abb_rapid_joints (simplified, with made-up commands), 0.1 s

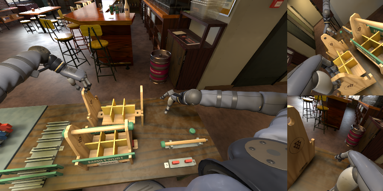R joints 53 82 -78 123 36 -41 90, 478 -309 133, 12 37 -92, 95 -31 0, 96, tips 15 -12 123, 24 105 125, 7 106 126, -10 41 66, -21 39 59. L joints 93 18 -96 39 133 -87 -88, 638 115 265, 0 -2 -100, 31 95 -2, 9, tips 14 -33 124, 24 -57 125, 6 -57 126, -11 -43 56, -22 -42 51. Torso joints 765. Base. Camera 125 -30 658, 65 -26 -72, -37 -93 0
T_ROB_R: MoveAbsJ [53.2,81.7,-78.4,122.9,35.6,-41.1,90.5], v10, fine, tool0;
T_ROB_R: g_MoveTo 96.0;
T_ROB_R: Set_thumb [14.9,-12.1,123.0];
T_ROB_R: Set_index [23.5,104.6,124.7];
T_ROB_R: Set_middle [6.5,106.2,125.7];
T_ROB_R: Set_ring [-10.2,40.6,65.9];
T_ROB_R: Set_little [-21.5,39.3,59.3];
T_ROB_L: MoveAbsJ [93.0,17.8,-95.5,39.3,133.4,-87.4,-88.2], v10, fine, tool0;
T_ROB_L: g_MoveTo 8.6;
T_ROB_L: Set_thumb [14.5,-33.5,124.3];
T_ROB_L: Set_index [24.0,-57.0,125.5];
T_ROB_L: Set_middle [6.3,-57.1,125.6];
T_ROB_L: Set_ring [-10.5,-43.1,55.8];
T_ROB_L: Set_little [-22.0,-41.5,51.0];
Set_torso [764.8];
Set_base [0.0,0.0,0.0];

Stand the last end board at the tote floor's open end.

T_ROB_R: Set_thumb [14.9,-12.0,123.6];
T_ROB_R: Set_index [23.6,106.2,124.5];
T_ROB_R: Set_middle [6.5,106.4,125.7];
T_ROB_R: Set_little [-21.2,39.4,59.4];
T_ROB_L: MoveAbsJ [92.9,17.8,-95.5,39.3,133.4,-87.4,-88.3], v20, fine, tool0;
T_ROB_L: g_MoveTo 12.7;
T_ROB_L: Set_thumb [14.5,-31.0,124.3];
T_ROB_L: Set_index [24.0,-60.6,125.5];
T_ROB_L: Set_middle [6.3,-60.2,125.6];
T_ROB_L: Set_ring [-10.8,-43.5,55.5];
T_ROB_L: Set_little [-21.5,-41.5,51.0];
